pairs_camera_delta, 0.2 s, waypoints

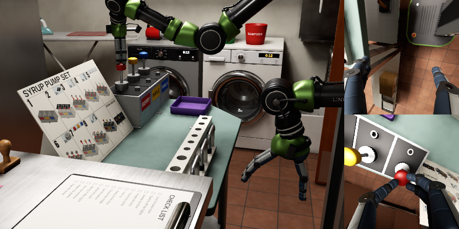R -197 -210 1415, 1 94 35, 23 34 -91, 15, tips 0 -15 145, 12 18 147, -12 16 146. L 258 179 939, -24 89 39, 94 32 -16, 126, tips 0 75 145, 12 -74 147, -12 -74 147. Base. Camera 1340, -1 -94 -34

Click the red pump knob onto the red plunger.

R: position x=+0 y=+9 z=+3 rotation rx=-0.2 ry=+0.1 rz=-0.1 grip=-9 thumb thumb_x=+0 thumb_y=+0 thumb_z=+0 index index_x=+0 index_y=-4 index_z=+0 middle middle_x=+0 middle_y=-1 middle_z=+0 | L: position x=+0 y=+0 z=+0 index index_x=+0 index_y=+0 index_z=+0 middle middle_x=+0 middle_y=+0 middle_z=+0 | base forward=+0 left=+1 turn_left=+0.0
